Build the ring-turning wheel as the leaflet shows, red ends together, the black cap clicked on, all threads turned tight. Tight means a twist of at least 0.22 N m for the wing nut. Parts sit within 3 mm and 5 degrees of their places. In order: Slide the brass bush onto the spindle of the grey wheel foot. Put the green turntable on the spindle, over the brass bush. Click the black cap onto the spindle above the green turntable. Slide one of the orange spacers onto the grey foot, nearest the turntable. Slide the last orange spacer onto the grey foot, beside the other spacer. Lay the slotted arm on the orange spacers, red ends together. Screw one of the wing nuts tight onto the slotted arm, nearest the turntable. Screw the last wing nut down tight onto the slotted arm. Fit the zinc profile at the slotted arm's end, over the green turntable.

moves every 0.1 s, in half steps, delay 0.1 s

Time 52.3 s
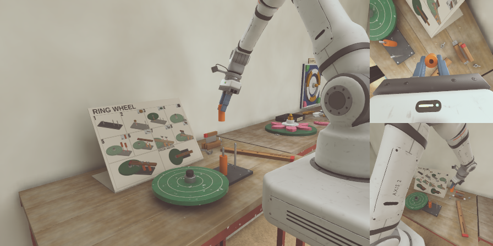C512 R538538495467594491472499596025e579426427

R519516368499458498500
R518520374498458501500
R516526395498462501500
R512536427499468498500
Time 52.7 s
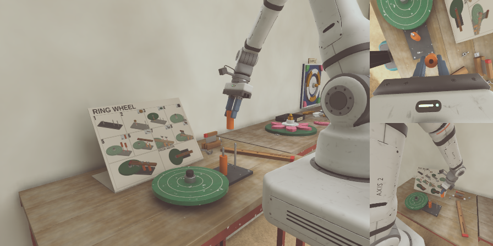C512 R542542469471594482446499584025e581421416

R508542463499476498500
R502538486
R502524496500496500500
R500512497
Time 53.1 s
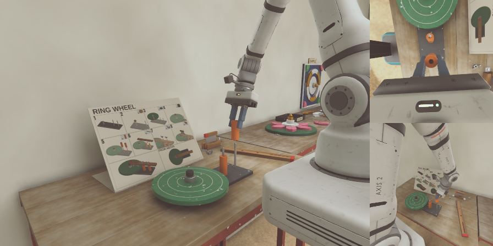C512 R543548462474594478435500576025e580422418

R500502500
hold
hold
R501502502
R501506502
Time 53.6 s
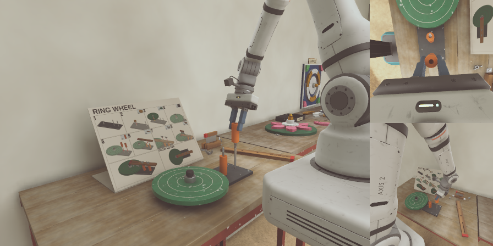C512 R543550462474594478435500576025e579423419

R501508502
R500508500
R500510500
R500510500
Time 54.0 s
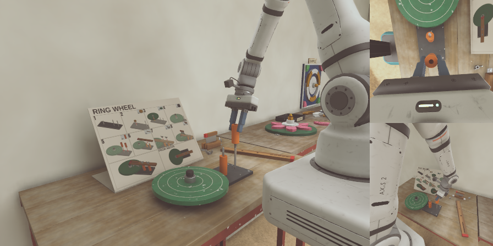C512 R543551462474594478435500576025e579424420

hold
hold
hold
R502512499
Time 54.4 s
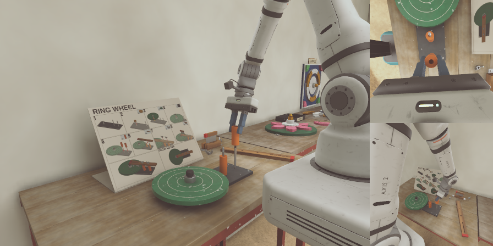C512 R543553462474594478435500576025e578424422

R500530500
R500548500
R500560500
R502568499
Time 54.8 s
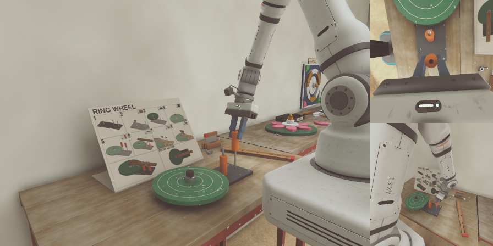C512 R543561462474594478435500576025e576428428

R500568500
R500562500
R500552500
R502536499
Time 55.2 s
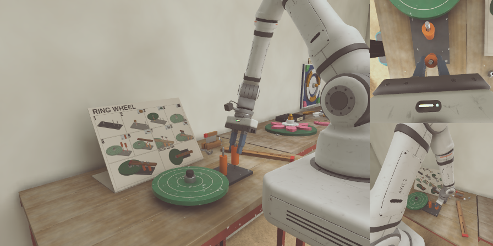C512 R543574462474594478435500576025e572435438

R502522499
hold
R500504500
hold
